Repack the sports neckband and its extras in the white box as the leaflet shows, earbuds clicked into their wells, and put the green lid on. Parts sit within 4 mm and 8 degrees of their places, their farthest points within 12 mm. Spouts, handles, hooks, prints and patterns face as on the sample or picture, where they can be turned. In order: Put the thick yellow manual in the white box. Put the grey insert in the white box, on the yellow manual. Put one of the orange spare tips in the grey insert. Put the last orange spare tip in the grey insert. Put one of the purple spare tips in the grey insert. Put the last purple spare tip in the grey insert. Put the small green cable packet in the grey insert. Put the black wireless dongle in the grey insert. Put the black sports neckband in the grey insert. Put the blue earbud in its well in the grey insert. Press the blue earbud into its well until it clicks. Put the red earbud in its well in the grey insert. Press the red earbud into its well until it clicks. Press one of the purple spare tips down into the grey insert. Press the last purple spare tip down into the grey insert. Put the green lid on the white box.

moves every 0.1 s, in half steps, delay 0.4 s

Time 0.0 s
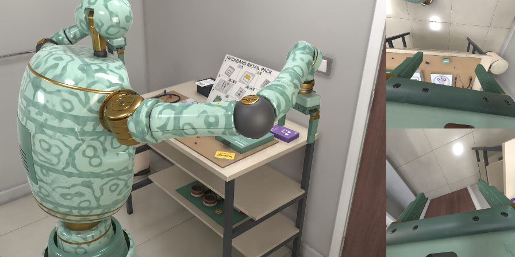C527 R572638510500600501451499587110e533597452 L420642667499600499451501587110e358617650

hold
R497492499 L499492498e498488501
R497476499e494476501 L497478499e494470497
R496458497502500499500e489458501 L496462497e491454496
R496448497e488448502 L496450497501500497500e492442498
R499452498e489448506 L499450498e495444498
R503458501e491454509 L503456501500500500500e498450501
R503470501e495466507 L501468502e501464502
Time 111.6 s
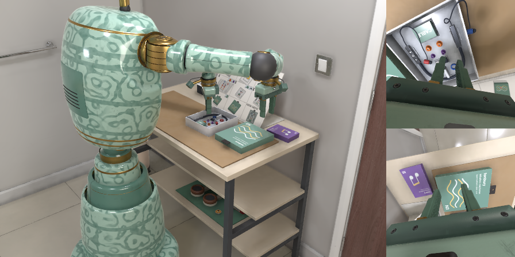C527 R572676622500600500425500434043e553603555 L514697673501600500506500600023e449645710

L463502515501560502500
L474506509501542502500
L485510505501524502500e485510501
Le492510496
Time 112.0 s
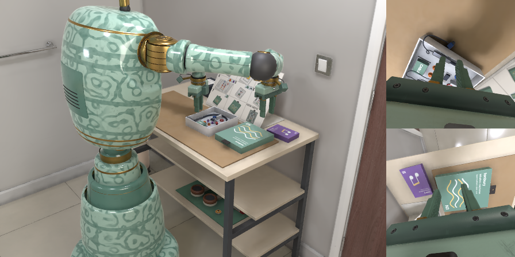C527 R572676622500600500425500434043e553603555 L504697677501600500559500580023e441646717

L498502501500502500500
hold
hold
L500500500494500496500
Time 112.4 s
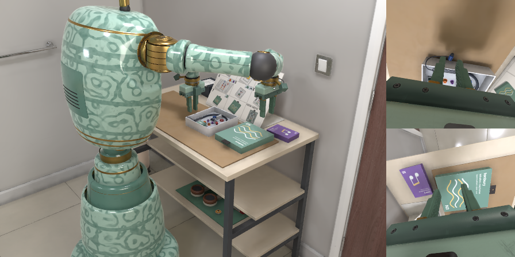C527 R572676622500600500425500434043e553603555 L499698679500600500579500561023e437648718

L501500497485504488500
L503500497472508480500
L505502496458510472500
L505508496450512467500
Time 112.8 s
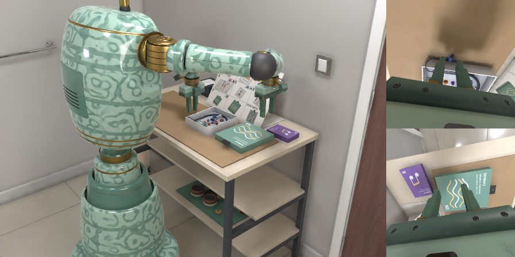C527 R572676622500600500425500434043e553603556 L499699679500600499580500561023e436648718

L505516496449512465500
L506524498458510470500
L504530499469508479500
L502530499483504489500
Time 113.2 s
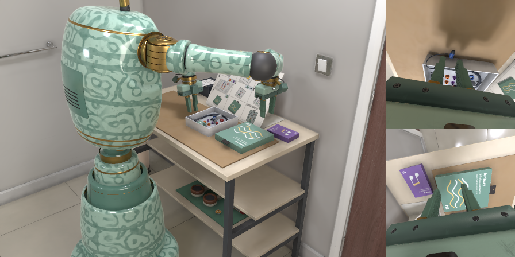C527 R572676622500600500425500434043e553603555 L500699678513597479582501557023e426652720

L500528500494500496500
L500518500497500499500
L499510498499500498497
L499504498500500500500
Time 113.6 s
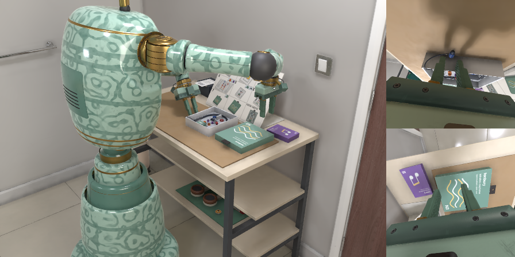C527 R572676622500600500425500434043e553603555 L501705678529580448587501549023e412659717

L497502499501500502497
hold
L498502501500500500497
hold
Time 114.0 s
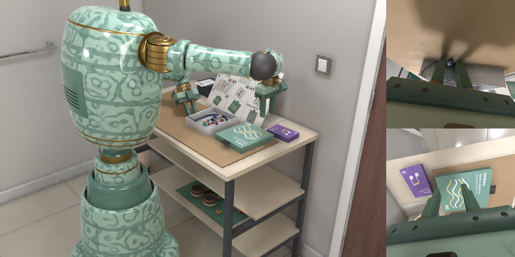C527 R572676622500600500425500434043e553603555 L501708678531579446587500549020e412660716

L500502500500500500497
hold
L500502500502500499497
hold
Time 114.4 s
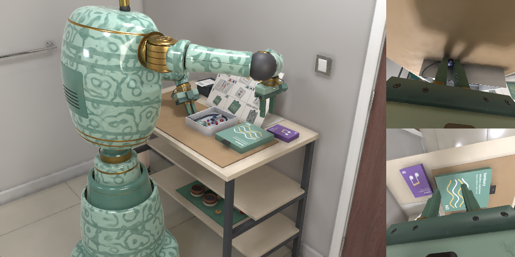C527 R572676622500600500425500434043e553603556 L501708678530579446587500549014e412660716

hold
L498496501
L498486501
L499468498
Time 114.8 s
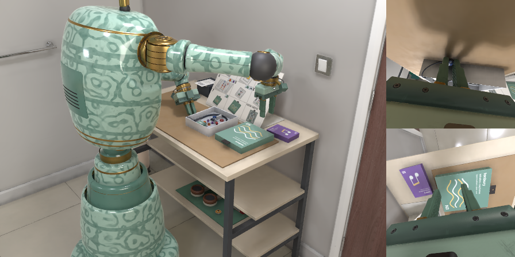C527 R572676622500600500425500434043e553603556 L501708678530579446587500549010e412660716

L499454498501500502500
L502452499503504503500e511486513
L504458499508508504500
L509470497515520507500
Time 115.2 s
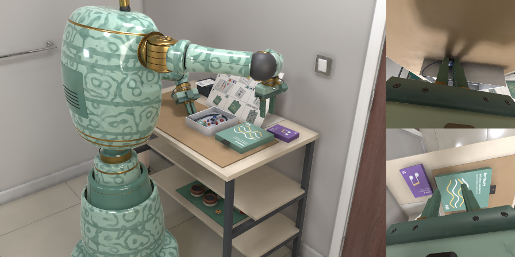C527 R572676622500600500425500434043e553603556 L501707678531579447587500549010e412660716

L514484497527532512500
L520492497537542515500
L522496496545548514500
L522498496548550509500
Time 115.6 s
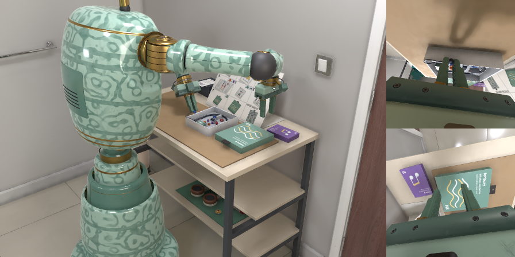C527 R572676622500600500425500434043e553603556 L501698678528581448588500547010e414657719

L522498496550552504500
L522498496551552499500
L524498496549552495500
L524500496547552490500
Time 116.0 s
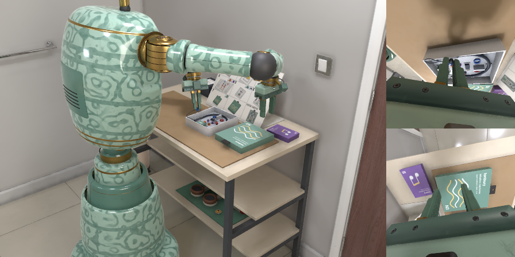C527 R572676622500600500425500434043e553603556 L506696677504595470599500514010e437647719

L522498496547552483500
L522498496544550480500
L521500495543550477500
L521504495541552471500
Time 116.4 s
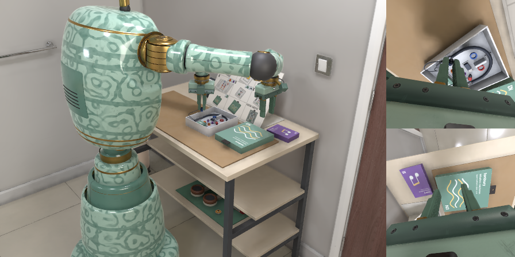C527 R572676622500600500425500434043e553603556 L510696677500600502598500479010e448643714

L521508495536552468500
L520512497529548469500
L518516498525542470500
L512514498515530478500
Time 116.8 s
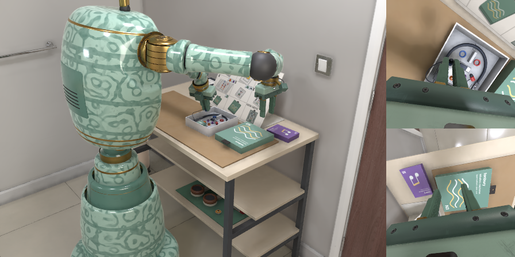C527 R572676622500600500425500434043e553603556 L515696676521593531583500444010e451643710

L506508498508516487500
L502504499504506494500
L503502501501502497500
L500500500
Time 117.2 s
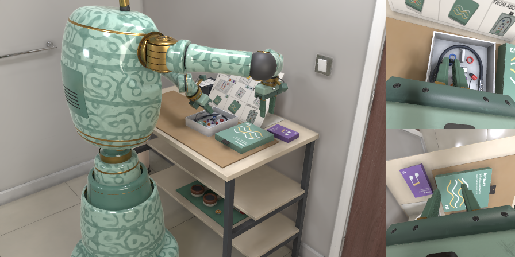C527 R572676622500600500425500434043e553603556 L520699675556574537555500417010e447644713

hold
hold
hold
L503500501
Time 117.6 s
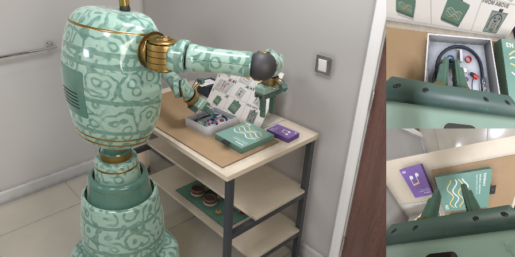C527 R572676622500600500425500434043e553603556 L521700675561570536551500414010e447644714

L503502503
L506502504501500497500
L508502504
L508502504
L508504504
